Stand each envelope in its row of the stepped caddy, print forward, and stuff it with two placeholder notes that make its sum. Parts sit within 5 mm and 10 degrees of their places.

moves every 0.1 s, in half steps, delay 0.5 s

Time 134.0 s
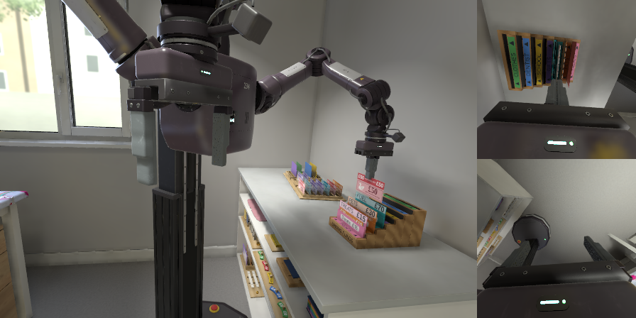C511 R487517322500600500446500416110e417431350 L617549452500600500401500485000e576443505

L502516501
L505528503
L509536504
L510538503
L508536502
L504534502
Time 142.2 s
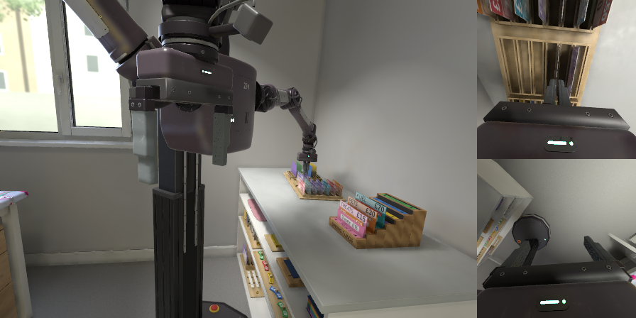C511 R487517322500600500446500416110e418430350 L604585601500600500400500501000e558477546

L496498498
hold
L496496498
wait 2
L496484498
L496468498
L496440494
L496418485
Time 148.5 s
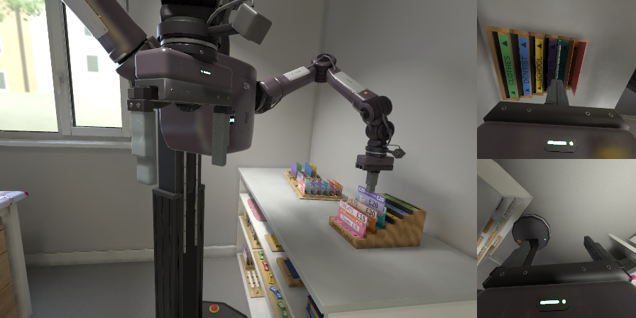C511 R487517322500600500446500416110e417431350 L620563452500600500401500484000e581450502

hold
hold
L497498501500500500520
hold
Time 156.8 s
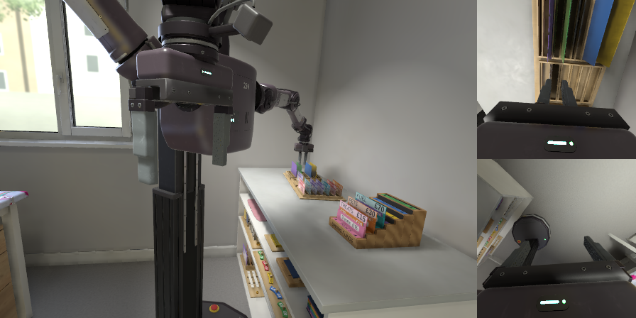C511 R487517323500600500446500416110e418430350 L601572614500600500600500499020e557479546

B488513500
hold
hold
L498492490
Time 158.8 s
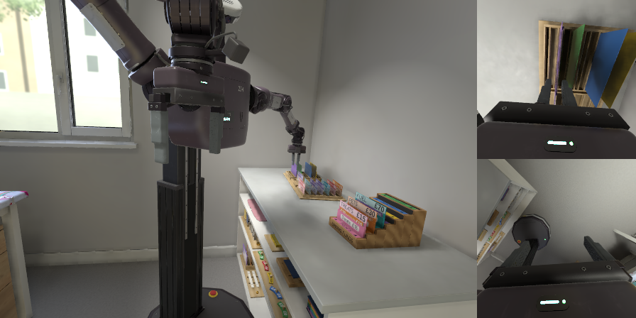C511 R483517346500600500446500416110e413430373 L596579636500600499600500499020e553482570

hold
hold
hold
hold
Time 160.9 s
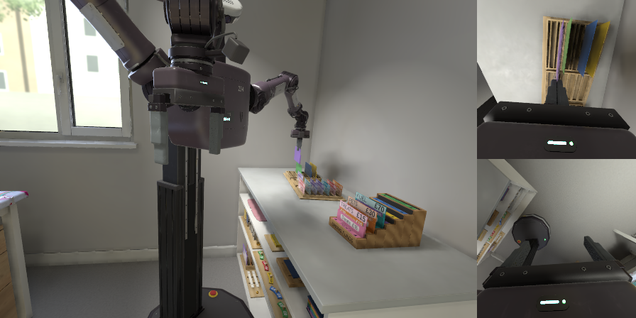C511 R483517346500600500446500416110e413430373 L597552627501600501600499501000e557456561

L504488464500464500500
L503488461500464500500
L503490457500462500500e492468480
L505492453501462498500
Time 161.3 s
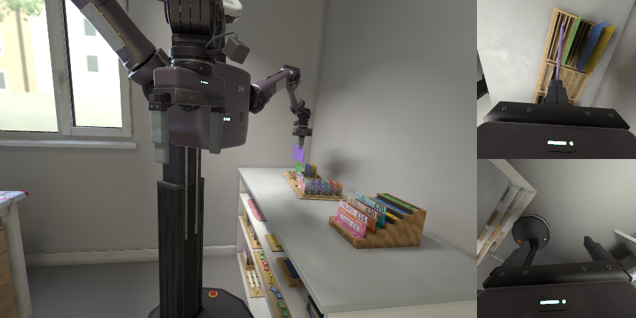C511 R483517346500600500446500416110e413430373 L599548620500600500596500527000e558448555

L506494450501464498500
L507496448500464500500
L505496447500464500500
L506496445500464500500
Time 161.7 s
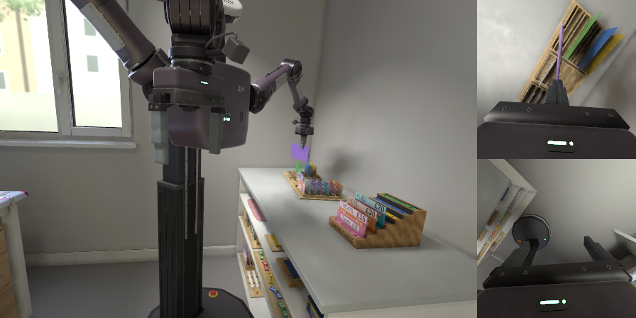C511 R483517346500600500446500416110e413430373 L600546611500600500585500553000e557441550

L506496445500464500500
L506496445500462500500
L506496445500462500500
L506496445498464499500
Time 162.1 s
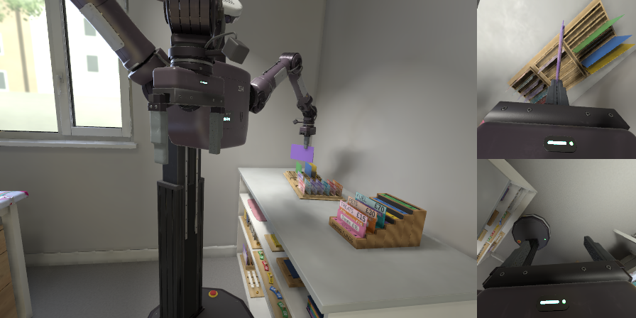C511 R483517346500600500446500416110e413430373 L602546602500600501569500572000e556436547

L506496445498464499500
L505496447500464500500
L505496447500464500500e484490501
L506498445500464500500e478496518
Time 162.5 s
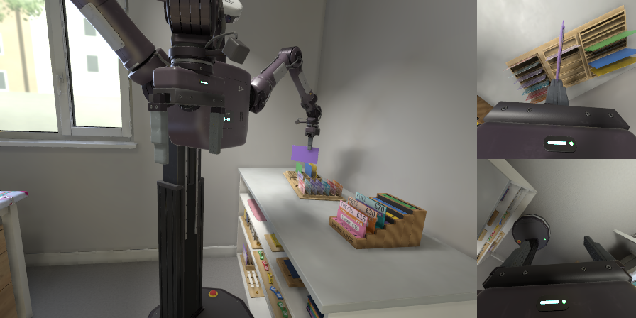C511 R483517346500600500446500416110e413430373 L604545590500600501545499589000e554432543

L506498445500464500500e475502528
L507496448500462500500e478508532
L505496447500462500500e484512534
L506498445500464500500e487518536
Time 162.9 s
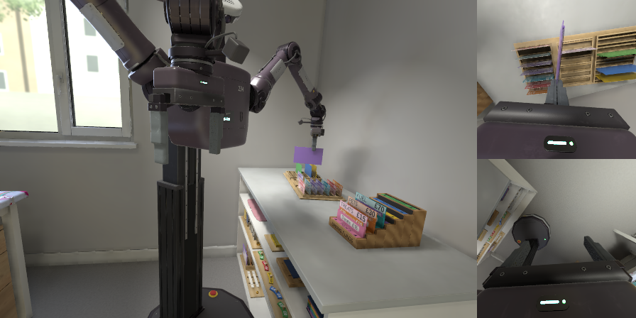C511 R483517346500600500446500416110e413430373 L606545576500600500515500599000e551428541

L508498446500464500500e494522530
L506496445500464500500e502516519
L506496445500464500500
L506498445500464500500
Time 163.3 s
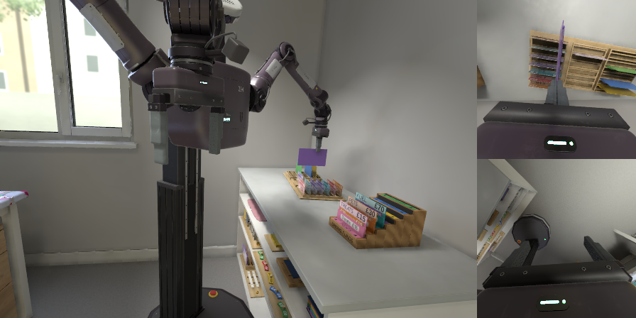C511 R482517346500600500446500416110e413431374 L608544566500600500490500600000e546428546

L506498445500462500500
L506496445500462500500
L507496448500464500500
L507496448500464500500
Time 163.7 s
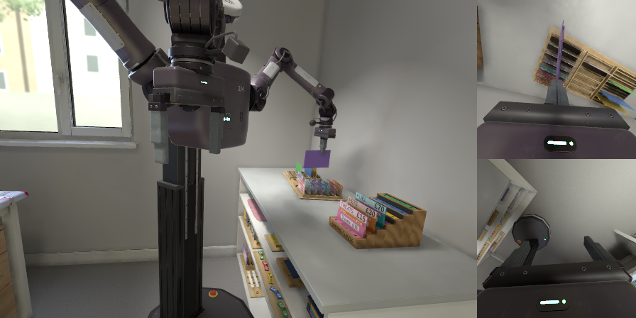C511 R483517346500600500446500416110e413430373 L610544554500600500463500593000e544432552

L506498445500464500500
L506498445500462500500
L505498447500462500500
L505496447498464499500
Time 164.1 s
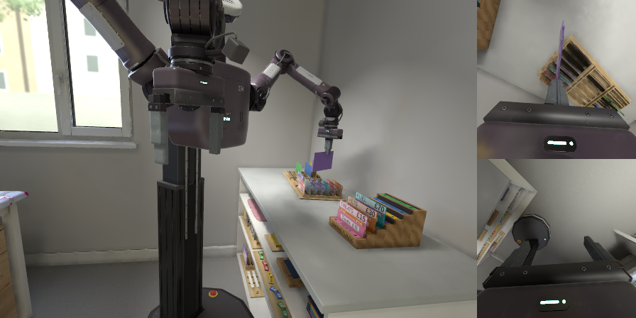C511 R483517346500600500446500416110e413430373 L613544540500600501435499576000e548435553

L505496447498464499500
L506496450500464500500
L507498452500462500500
L506498456500462500500
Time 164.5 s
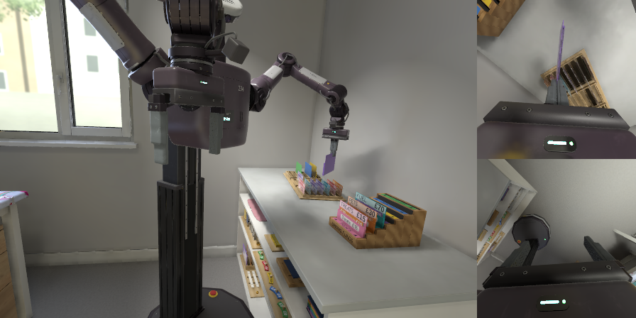C511 R483517346500600500446500416110e413430373 L615544530499600501418499558000e551437553

L503498461500464500500
L503498466498464499500
L504498469498464499500
L502498472500464500500
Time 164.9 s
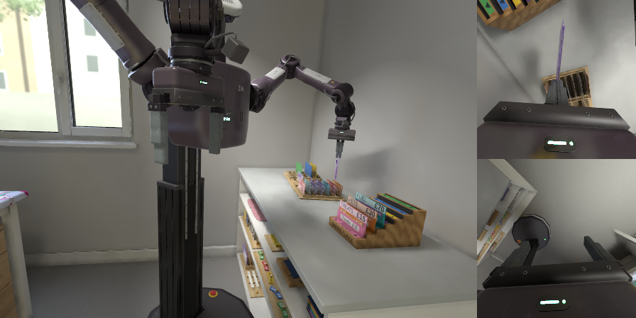C511 R483517346500600500446500416110e413430373 L617543517500600500404499529000e557441550

L501498474500462500500
L503500475501464498500
L502500472500474500500
L502500468500484500500
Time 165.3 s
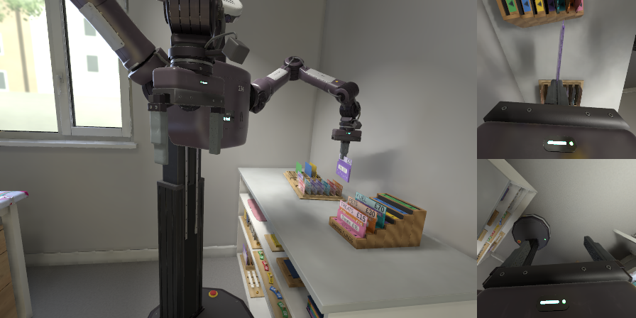C511 R483517346500600500446500416110e413430373 L618543510500600500400500505000e560442548

L506504456500492500500
L506506450
L504508460
L501510479
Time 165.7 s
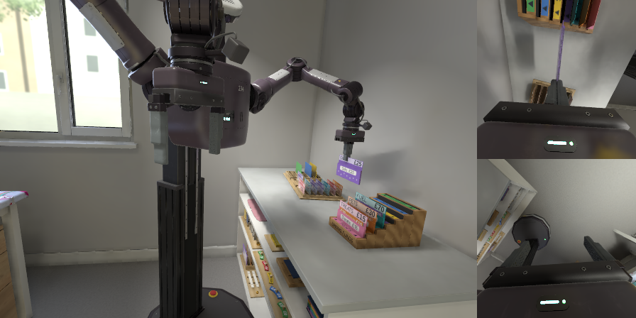C511 R483517346500600500446500416110e413430373 L619543504500600500402500478000e563443546

L499506493
L498500499498500499500
hold
hold
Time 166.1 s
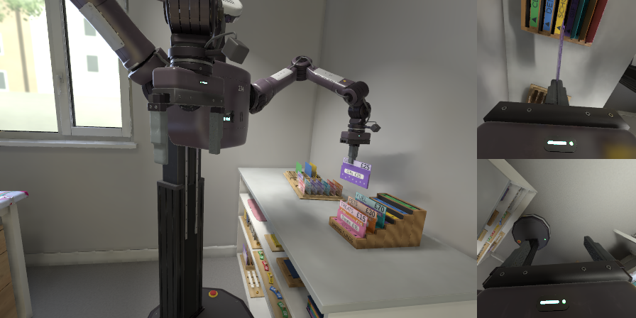C511 R483517345500600500446500416110e413430373 L621545493499600501404500473000e569443537

hold
hold
hold
L498498504
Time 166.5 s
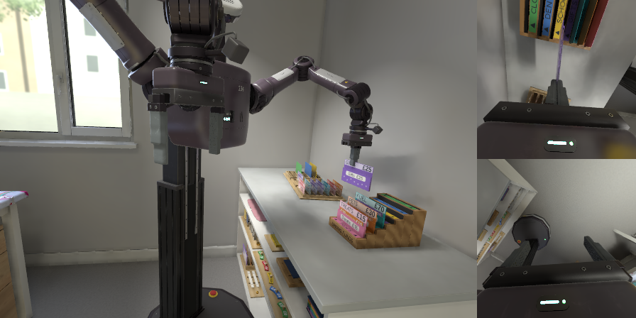C511 R482517346500600500446500416110e413430374 L621546492500600500404500473000e569444537

hold
hold
hold
B501499499
B507494491
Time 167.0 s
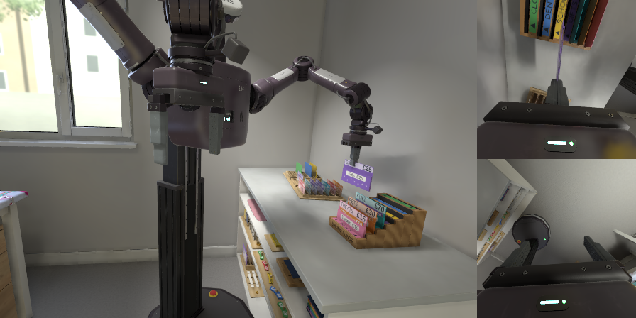C511 R483517345500600500446500416110e413430373 L621546492500600500404500473000e569444537

B518484477
B527475466
L501498485503500499500 B529472463
B524477470
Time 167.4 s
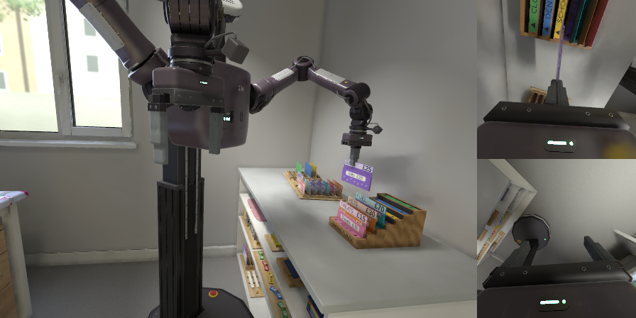C511 R482517346500600500446500416110e413430373 L622546492500600500404500473000e569444537

B512489485
hold
hold
hold
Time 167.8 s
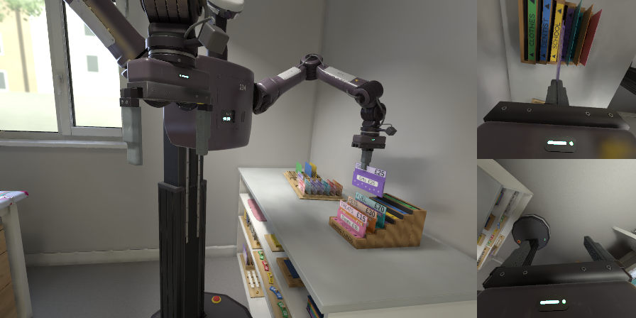C511 R476516335500600500440500420110e410430368 L626546470500600499402500480000e576444521

hold
hold
hold
hold
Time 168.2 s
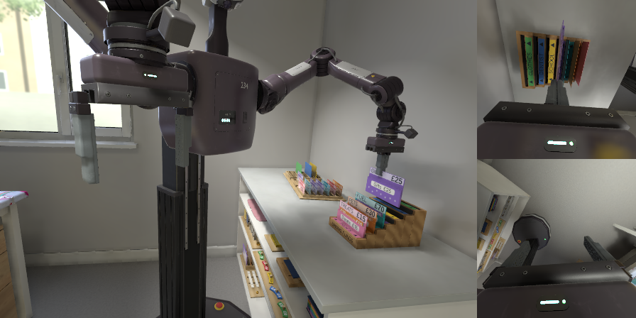C511 R472517326500600501437501423110e405431363 L627546456500600501401500484000e580444507

hold
hold
L499510506
L500524504
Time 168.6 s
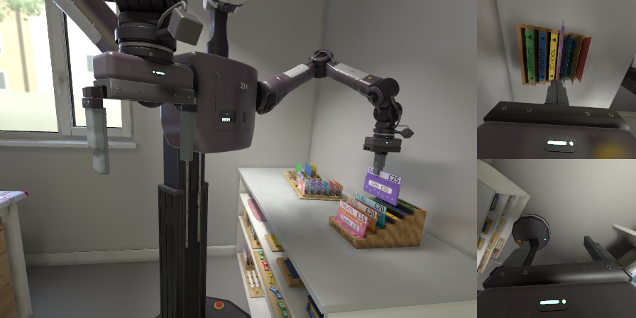C511 R472517327500600500437500422110e407430363 L628546457500600500401500484000e580444507

L499538506
L497546510
L497542510498500499500
L497534507
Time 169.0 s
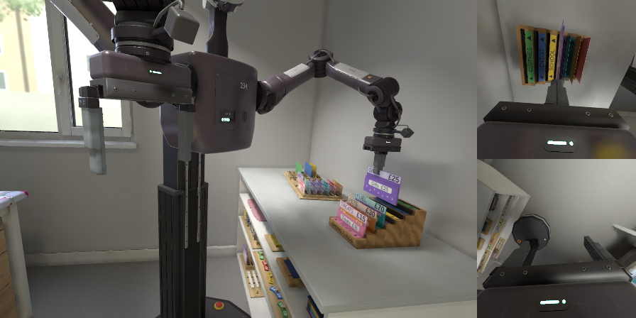C511 R472516328500600500437500422110e406430363 L627547458500600500401500484000e580444508

L497532505
L501534503
L502534501
L500530500
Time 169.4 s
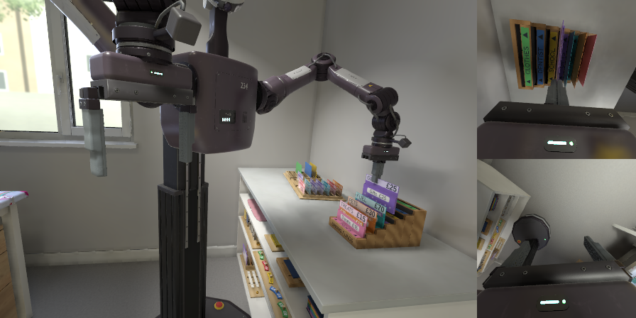C511 R472517327500600500437500422110e406430363 L627555459500600500401500484000e582447507

L498530504
L497532510
L498530514
hold
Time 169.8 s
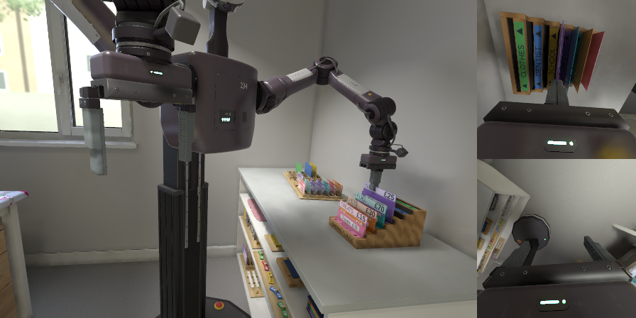C511 R472517327500600500437500422110e406430363 L627563459500600500401500484000e584451507

hold
hold
L497510512
L497498505
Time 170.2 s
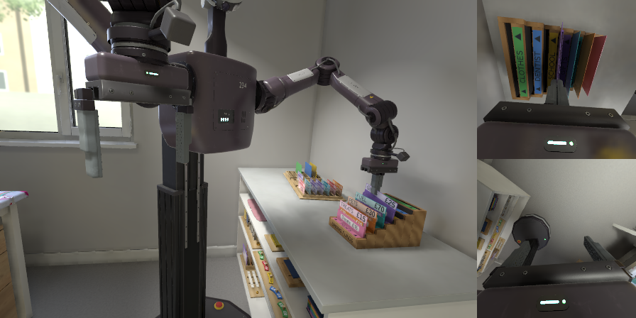C511 R471517327500600500437501423110e406430363 L628565457501600500401501484000e586452504

L500494500
L500490496
L496490494
hold
L498496499
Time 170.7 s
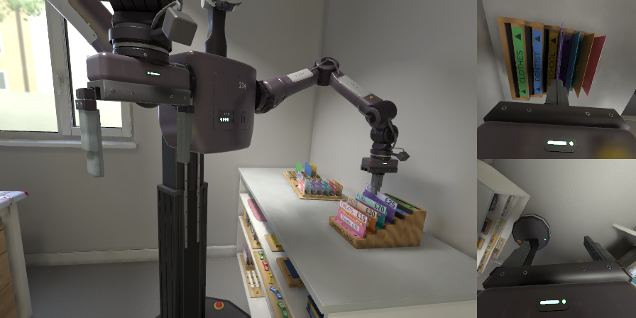C511 R472517327500600500437500422110e407430363 L628565458500600499401500484000e586452505

L500498500
hold
hold
hold
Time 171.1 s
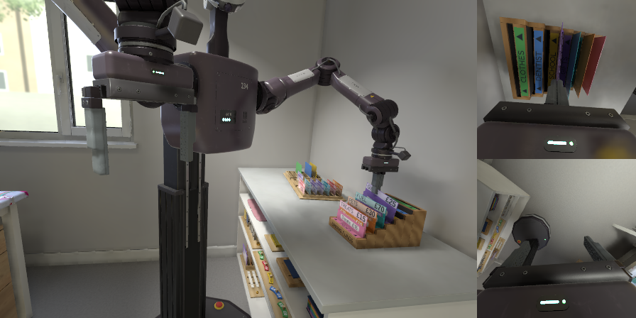C511 R472517328500600500437500422110e406430363 L628564457500600500401500484000e585451504

R497500501
hold
hold
hold
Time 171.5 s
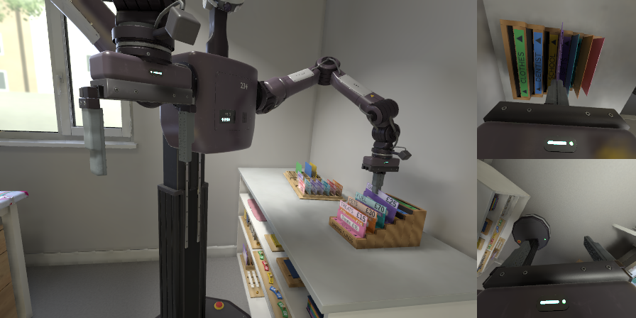C511 R472517327500600500437500422110e406430363 L628563457500600500401500484000e585451504

L498498499
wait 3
L498500499
L497500496
L497502496
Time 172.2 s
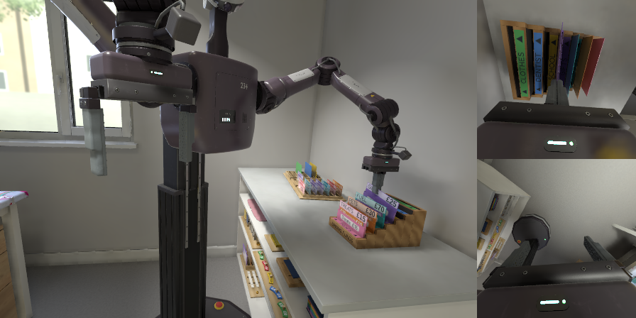C511 R472517327500600500437500422110e406430363 L628563456500600500401500484000e585451504

hold
L498504504496500500500
L497506507492500498500
L496508509489500499500
L497510510487500498500
L497510512487500498500
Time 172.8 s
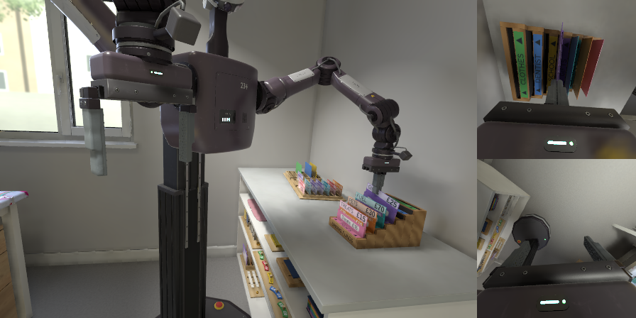C511 R472517327500600500437500422110e406430363 L628564456500600500401500484000e586451503

L496510509489500499500
L497508505492500498500
L497506505494500499500
L496502503
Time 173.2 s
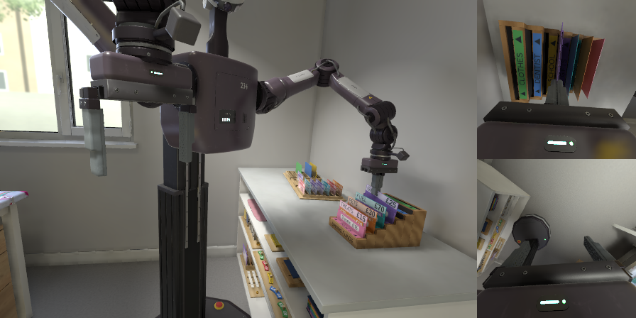C511 R472517327500600500437500422110e406430363 L628565457501600495401500484000e585453508

hold
hold
hold
L497498501500500500520
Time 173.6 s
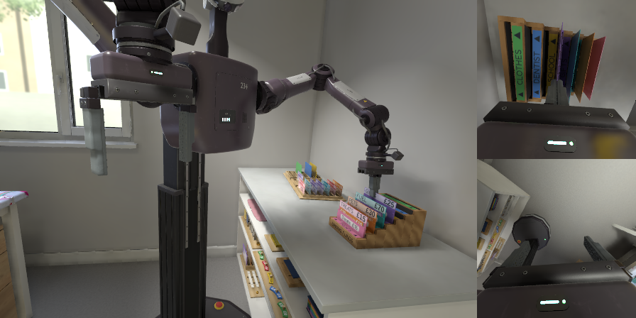C511 R472517327500600500437500422110e406430363 L628568458502599487401500484000e584456514

hold
hold
hold
hold
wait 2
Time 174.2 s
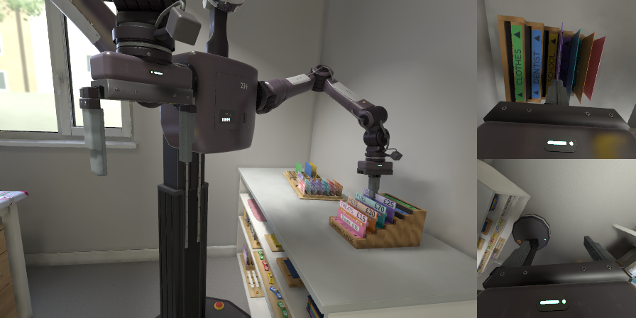C511 R472517327500600500437500422110e406430363 L627568459502599485401500484000e583457516

hold
L499486502
L498472504
L494462513
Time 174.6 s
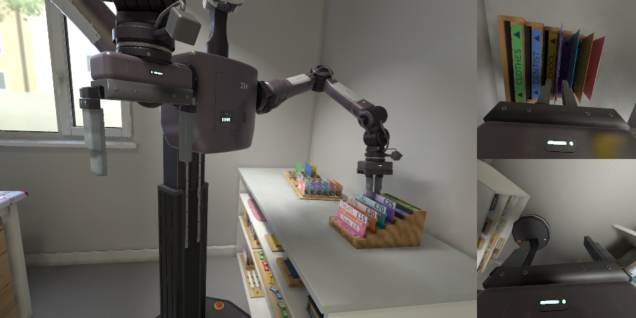C511 R472517327500600500437500422110e406430363 L627568459502599485401500484020e583457516

L489462528
L481472558503502499500
L474488585504504500500
L468502598504504500500e457520566
L467510602506506501500e455500552
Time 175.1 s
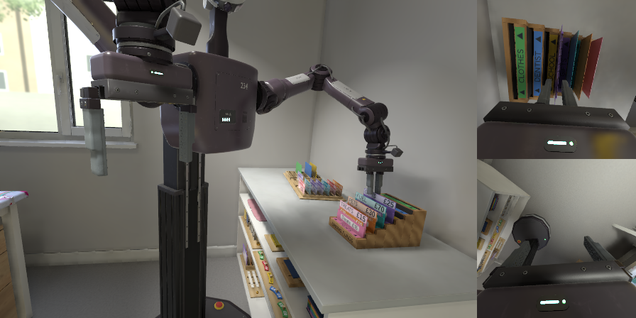C511 R472517327500600500437500422110e406430363 L627564459502599485401500484020e582456517

L464514603506506501500e453472533
L465516605506506501500e452454521
L463516604506506501500e457454510
L465516605504504500500e462458506
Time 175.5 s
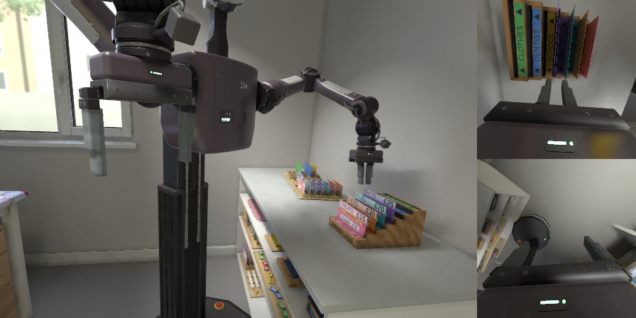C511 R472517327500600500437500422110e406430363 L623560473502599487401500486020e575457529

L465518605504504500500
L464518607504504500500
L465518605506504501500
L468516604506506501500
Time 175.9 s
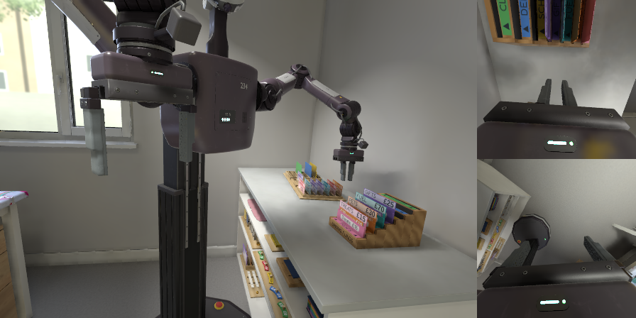C511 R472517327500600500437500422110e406430363 L615564498501600491400501492020e562450538

L466518603504506500500
L468518604504506500500
L467520602506506501500
L468522598506506501500
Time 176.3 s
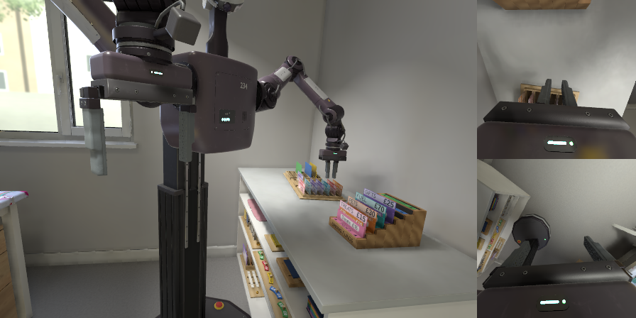C511 R472517327500600500437500422110e406430363 L608567519501600494400501494020e556444538

L472526582504504500500
L479526563
L485522540
L490516520
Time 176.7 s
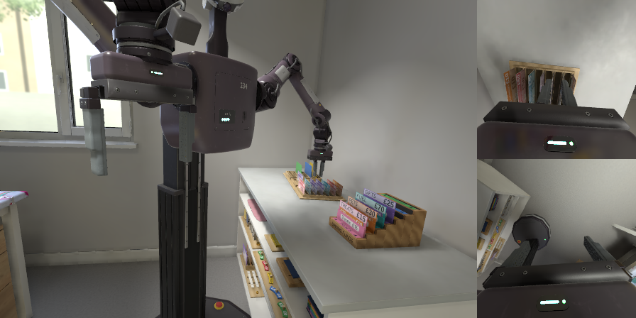C511 R472517327500600500437500422110e407430363 L601572541500600498400500499020e553442539

L495508506
hold
L498498499
hold
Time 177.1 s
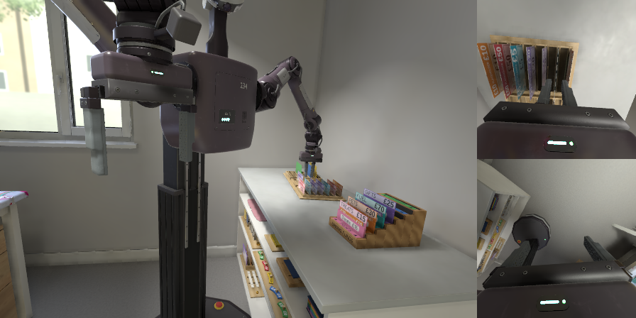C511 R472517328500600500437500422110e407430363 L596577558500600500400500501020e554445540

hold
hold
L498504499
L501512498
L503520499498498499500
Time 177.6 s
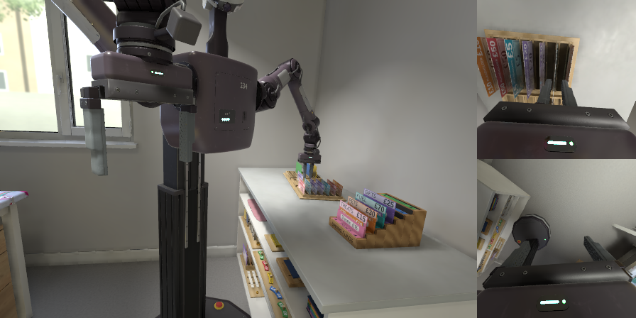C511 R472517328500600500437500422110e407430363 L595579559500600500400500501020e555446541

L503522499
L500518500
L497512501
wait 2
L498498499500500500480
